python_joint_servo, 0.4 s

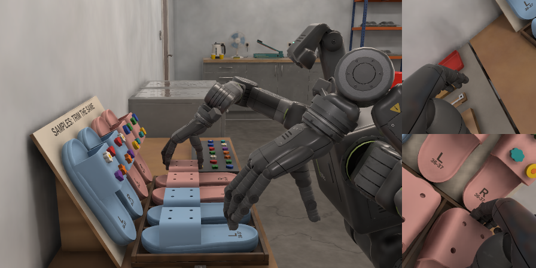R joints 128 53 -94 128 72 -83 75, 498 -172 66, 0 0 -100, 100 1 0, 77, tips 15 2 125, 21 95 126, 4 94 125, -12 95 121, -27 92 108. L joints 135 97 -66 123 99 -101 27, 359 419 185, 0 0 -100, -100 0 0, 96, tips 15 12 123, 21 -106 124, 4 -106 125, -13 -107 122, -28 -104 102. Torso joints 106. Base. Camera 473 939 432, -2 -97 -24, -100 2 0
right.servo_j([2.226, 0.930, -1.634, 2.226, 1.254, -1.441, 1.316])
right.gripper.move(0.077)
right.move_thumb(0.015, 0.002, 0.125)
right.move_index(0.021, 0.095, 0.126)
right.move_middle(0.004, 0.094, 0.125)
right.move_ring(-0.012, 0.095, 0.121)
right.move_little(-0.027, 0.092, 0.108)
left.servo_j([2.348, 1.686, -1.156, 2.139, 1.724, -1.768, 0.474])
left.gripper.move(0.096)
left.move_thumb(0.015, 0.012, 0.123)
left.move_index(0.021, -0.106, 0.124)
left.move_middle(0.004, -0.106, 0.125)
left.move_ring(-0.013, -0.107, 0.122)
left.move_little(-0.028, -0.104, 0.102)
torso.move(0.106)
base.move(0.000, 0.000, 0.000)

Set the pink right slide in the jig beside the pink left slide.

right.servo_j([2.225, 0.927, -1.634, 2.224, 1.256, -1.442, 1.317])
right.gripper.move(0.084)
right.move_thumb(0.016, -0.001, 0.126)
right.move_index(0.021, 0.099, 0.126)
right.move_middle(0.004, 0.097, 0.126)
right.move_ring(-0.012, 0.099, 0.121)
right.move_little(-0.027, 0.095, 0.107)
